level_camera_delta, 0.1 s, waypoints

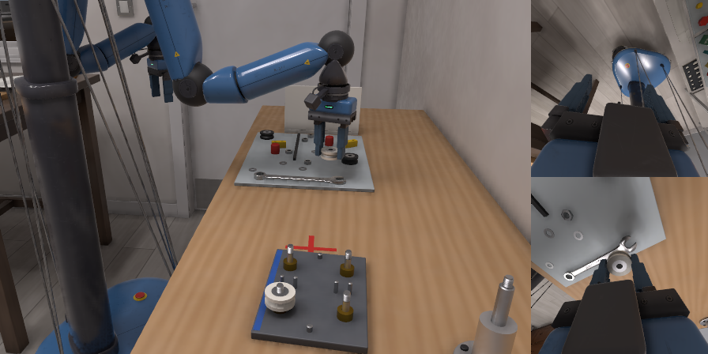R 146 343 975, 0 100 1, 90 1 -44, 41. L -350 340 1531, 0 100 0, 58 0 -81, 94. Base. Camera 427, 0 38 92, 100 0 0

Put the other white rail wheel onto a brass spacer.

R478500408499510500490 L500501500 B499500500
